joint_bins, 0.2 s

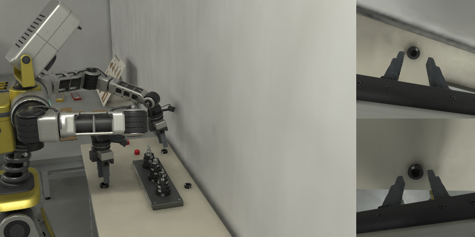R joints 90 13 -111 118 -101 72 -84, 281 -5 41, 0 0 -100, 20 -98 0, 47. L joints 86 34 -103 72 -98 64 -137, 588 220 51, 24 0 -97, 3 -100 1, 45. Torso joints 460. Base. Camera 51 -1527 813, 31 89 -33, 94 -33 0

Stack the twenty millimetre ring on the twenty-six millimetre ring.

128 128 128 128 128 128 128 109 126 128 127 126 127 125 127 104 128 128 128 128
